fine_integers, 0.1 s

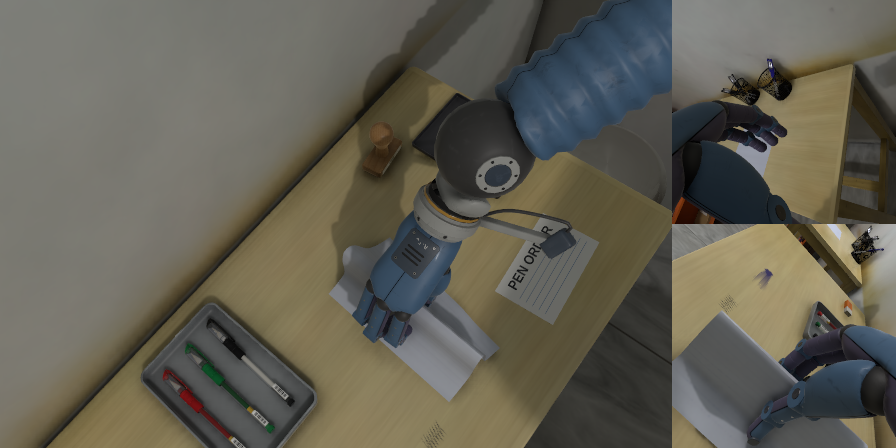R 369 -563 32, -1 -1 -100, 76 65 -1, 36, tips 15 16 145, 23 67 142, 6 67 142, -11 68 137. L 752 -5 240, 0 0 -100, -100 0 0, 116, tips 15 27 139, 23 -111 142, 6 -111 142, -10 -112 137. Camera 416 -375 670, 5 -44 -90, -99 8 -10
36902,-56343,3191,-13180,-28487,190,3623,1488,1556,14452,2317,6674,14224,584,6685,14235,-1069,6782,13749,75239,-484,23987,22215,-22212,-49,11620,1517,2681,13882,2302,-11082,14219,603,-11089,14208,-1048,-11158,13743

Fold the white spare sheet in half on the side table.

36888,-56388,3792,-13174,-28485,190,3807,1488,1656,14452,2217,6673,14224,584,6684,14135,-969,6782,13749,75248,-485,23960,22215,-22210,-29,11620,1517,2681,13882,2303,-11083,14219,603,-11089,14208,-1048,-11158,13743
